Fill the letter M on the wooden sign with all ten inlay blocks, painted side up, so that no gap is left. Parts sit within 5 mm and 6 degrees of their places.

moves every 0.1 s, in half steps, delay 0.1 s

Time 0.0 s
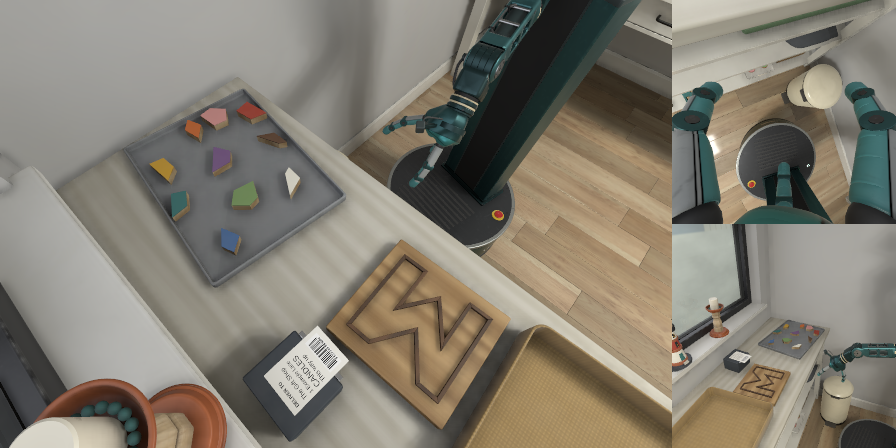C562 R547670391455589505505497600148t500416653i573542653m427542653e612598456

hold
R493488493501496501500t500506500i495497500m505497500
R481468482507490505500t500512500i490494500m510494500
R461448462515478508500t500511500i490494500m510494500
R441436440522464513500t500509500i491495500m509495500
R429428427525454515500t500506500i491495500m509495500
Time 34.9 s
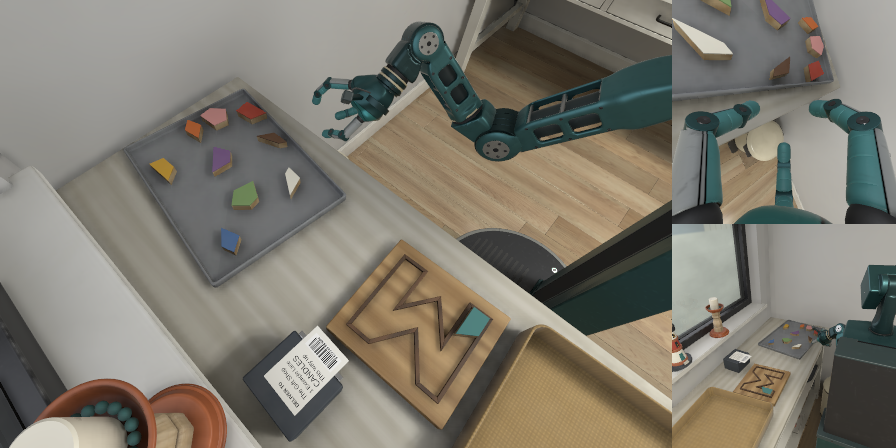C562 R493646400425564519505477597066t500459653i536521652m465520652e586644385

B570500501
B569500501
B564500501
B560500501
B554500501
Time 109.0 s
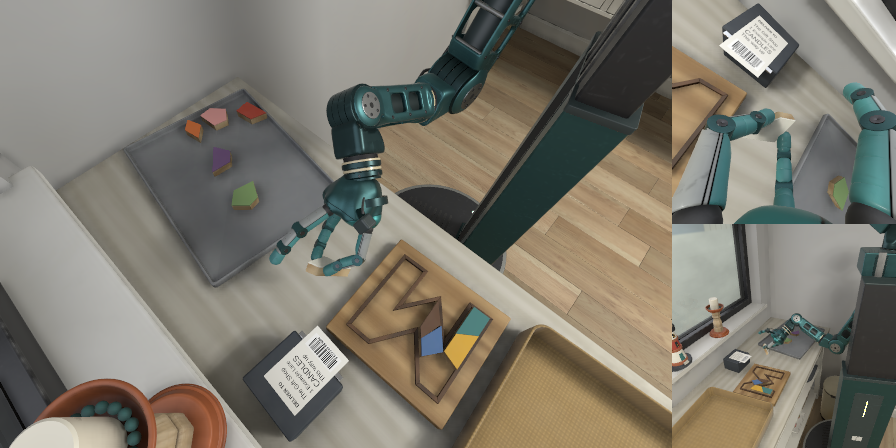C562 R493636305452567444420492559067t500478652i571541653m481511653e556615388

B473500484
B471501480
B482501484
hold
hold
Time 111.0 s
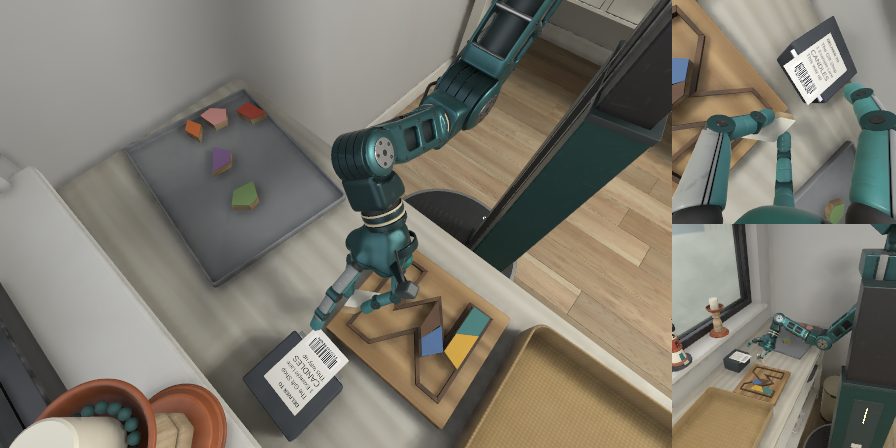C562 R510641288472586457406485531067t500478652i571541653m481511653e554605368

R584530462542454486500
R565528479531466490500
R539526492519480493500
R518516499
R505506503501498498500
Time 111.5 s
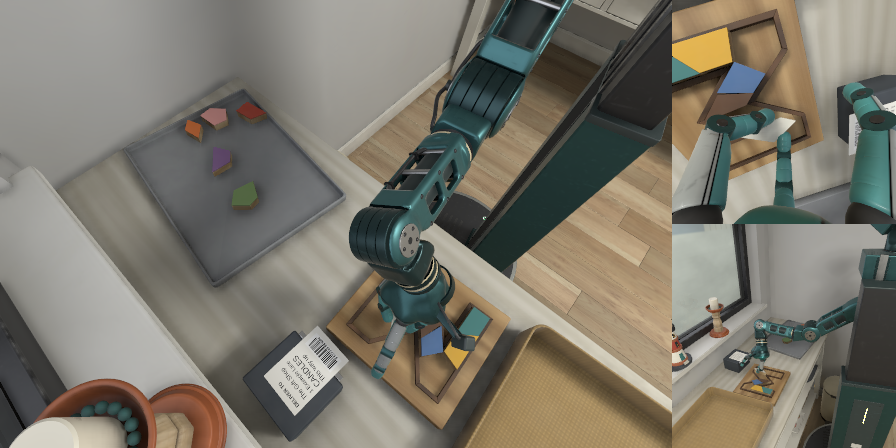C562 R526649282490597478401489497067t500478652i571541653m481511653e552590349

hold
hold
hold
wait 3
R497504501502502501500
R497510503504502502500
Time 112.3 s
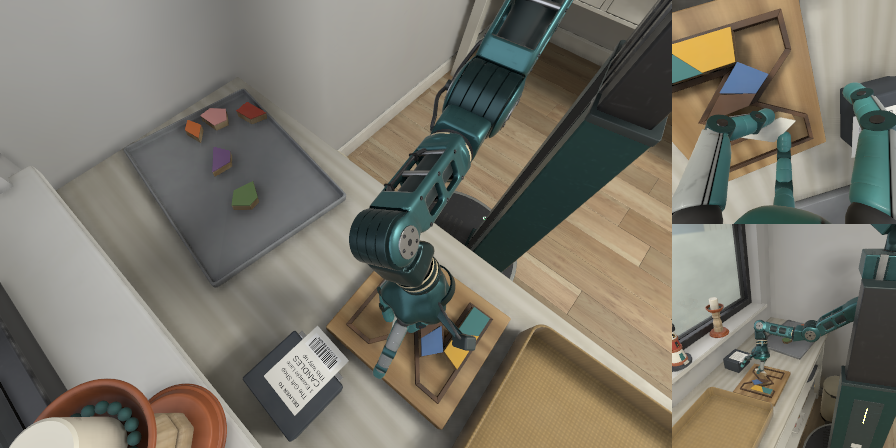C562 R527649282491597477401490497067t500478652i571541653m481511653e552589349

R496510505504504500500
R496510505504504500500
R496510505
R497510503502502501500
R497510505504504502500
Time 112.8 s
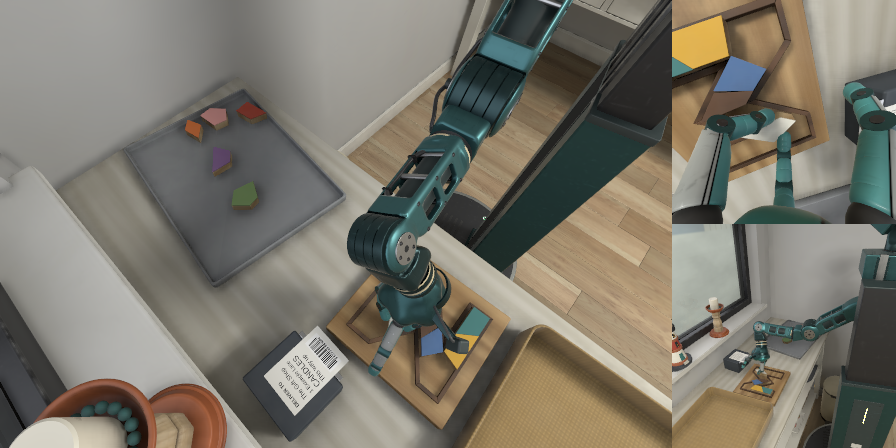C562 R525652283490598481401489499067t500478652i571541653m481511653e551588348

R498508504
R499510502
R498508499
R500508500
R500506500
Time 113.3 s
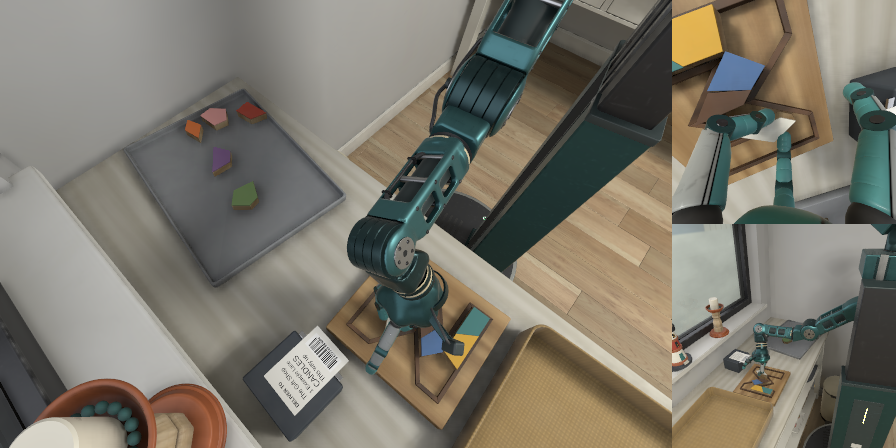C562 R525655284489598483401489500067t500478652i571541653m481511653e551588347

R500506500
hold
hold
R500500500t500496500m497502500
Rt500497499m498501500
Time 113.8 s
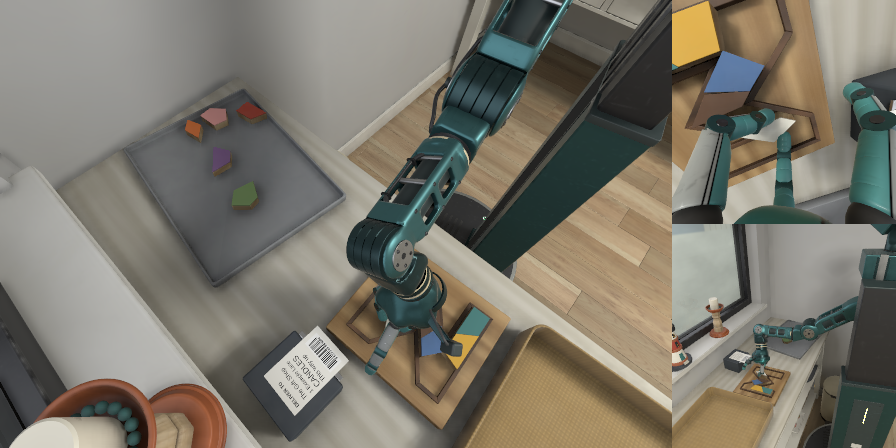C562 R525656283489598483401489500067t500478652i571541653m481511653e551587347

Rt500497499m498501500
Rt500496500m497502500
Rt500496501
hold
Rt500498501m499501499
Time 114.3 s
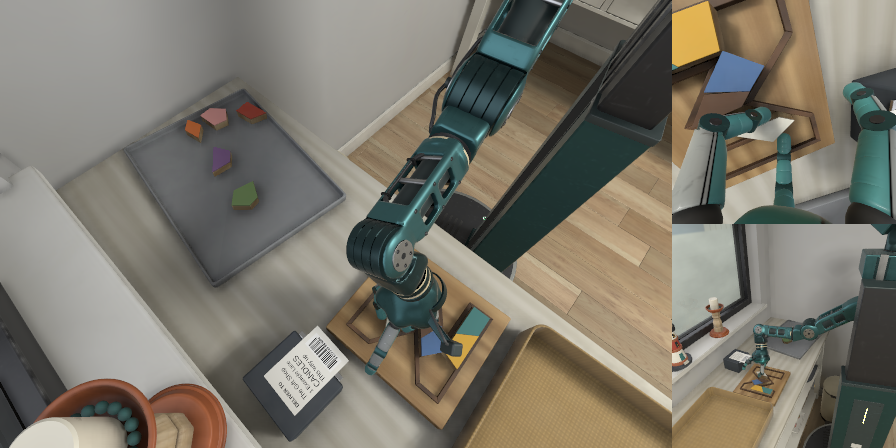C562 R525656283489598483401489500074t500473651i571541653m478513653e551587347

hold
hold
R500488500t500481501i473484501m482510500
R500474500t500477500i476486500m478513500
R502462501t500480500i479488499
R502460501498500499500
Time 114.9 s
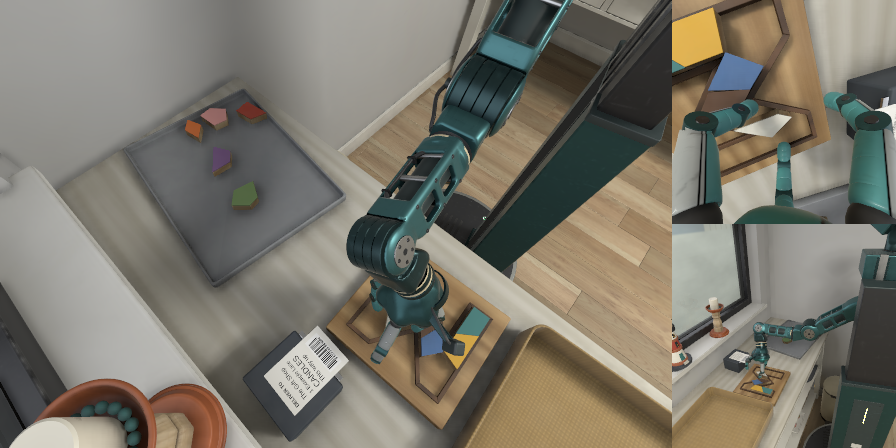C562 R525652283489598483401489500083t500453653i549529654m461522653e551588347

R502466492481498493500
R503472484461494489500
R505474485444492487500
R508478488437492488500
R506498496449494492500
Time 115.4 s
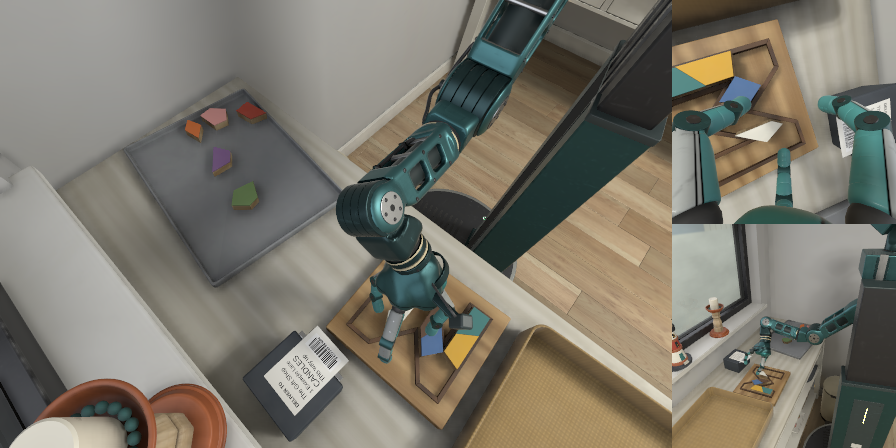C562 R526644280497589454400496499088t500448653i546527653m455526653e552595355

R504518500467496496500
R500520500485498500500
hold
hold
R502500501500500500500
